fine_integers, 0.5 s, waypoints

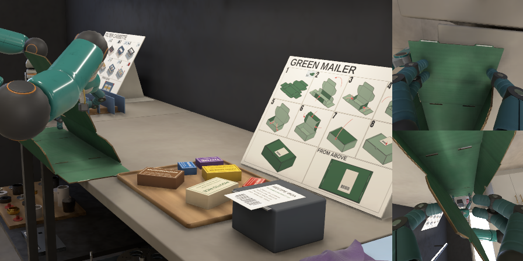R 486 -77 143, 8 74 -67, -99 15 4, 45, tips 0 -32 129, 12 30 131, -12 30 131. L 518 299 19, -1 -8 -100, 100 0 -1, 101, tips 0 60 146, 12 -58 146, -12 -58 147. Base. Camera 46 -1297 385, 53 81 -23, 84 -55 1
48555,-7659,14268,-15680,18544,7502,4472,0,-3151,12950,1152,3018,13078,-1152,3044,13052,51763,29889,1913,21909,21824,-997,10064,0,6000,14565,1151,-5770,14645,-1151,-5779,14672,0,0,0

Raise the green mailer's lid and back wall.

61123,-8919,15312,-13646,19439,6919,4478,0,-3097,12918,1152,3040,13086,-1152,3038,13068,51571,29891,567,21904,21912,-1207,10503,0,6300,14465,1152,-5957,14748,-1151,-5817,14667,4,2,-1
